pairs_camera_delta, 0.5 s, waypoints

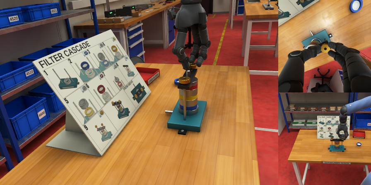R 167 -102 769, 9 90 42, 77 -33 55, 21, tips 0 -23 177, 15 19 178, -15 22 178. Base. Camera 1254, -9 -91 -41

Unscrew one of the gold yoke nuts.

position x=+5 y=+1 z=-4 rotation rx=-5.4 ry=-53.4 rz=-24.4 grip=-15 thumb thumb_x=+0 thumb_y=+9 thumb_z=-3 index index_x=+0 index_y=-8 index_z=-2 middle middle_x=+0 middle_y=-7 middle_z=-2 | base forward=+0 left=+0 turn_left=+0.0
